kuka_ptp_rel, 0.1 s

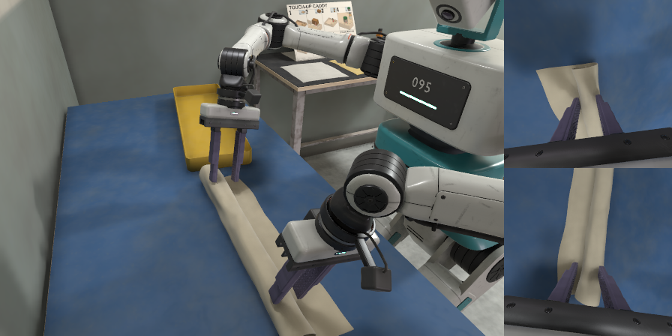R joints 103 44 -100 99 -83 68 -38, 533 -147 51, 22 25 -94, 97 1 23, 44. L joints 102 50 -101 98 -83 67 -44, 537 191 42, 23 -26 -94, 97 1 24, 34. Torso joints 252. Base. Camera 726 496 507, -32 -78 -54, -93 38 0

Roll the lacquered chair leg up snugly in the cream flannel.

R: PTP_REL {A1 -0.30, A2 -1.20, A3 0.40, A4 -2.85, A5 2.86, A6 2.36, A7 -1.53}
L: PTP_REL {A1 -0.10, A2 -1.56, A3 0.01, A4 -3.13, A5 2.91, A6 2.59, A7 -1.50}
